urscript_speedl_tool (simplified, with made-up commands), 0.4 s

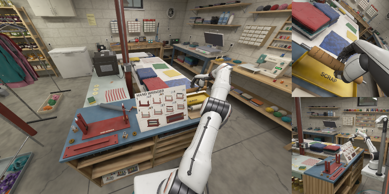R 477 525 788, -3 100 7, -29 -7 95, 37, tips 21 37 177, 33 95 178, 8 96 178, -15 61 79, -31 59 72. Base. Camera 676, 0 62 78, 100 0 0

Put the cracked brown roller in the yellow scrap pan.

speedl(in_tool([-0.056, -0.018, 0.122, -0.06, 0.01, 0.00]), a=5)
rq_move(213)
set_thumb([0.000, 0.000, 0.000])
set_index([0.000, 0.000, 0.000])
set_middle([0.000, 0.000, 0.000])
set_ring([0.000, 0.000, 0.000])
set_little([0.000, 0.000, 0.000])
set_base([0.000, 0.000, 0.000])
